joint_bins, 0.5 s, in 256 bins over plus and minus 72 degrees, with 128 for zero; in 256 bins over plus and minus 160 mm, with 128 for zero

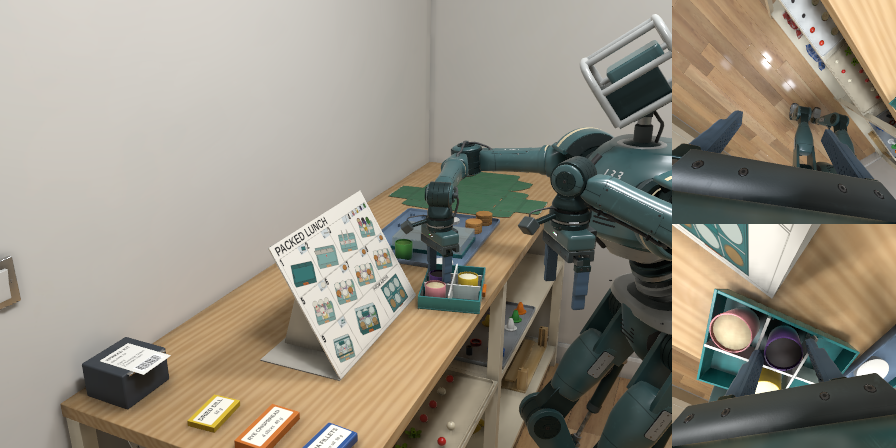R joints 85 39 -90 104 -95 88 49, 445 -144 53, -1 0 -100, 27 -96 0, 60. L joints 112 77 -87 122 -72 107 -132, 337 328 220, 0 0 -100, 0 -100 0, 110. Torso joints 383. Base. Camera 841 1389 751, -8 -94 -34, -99 10 -3

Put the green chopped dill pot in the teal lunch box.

134 143 130 138 134 132 124 139 128 128 128 128 128 128 128 255 128 128 128 128
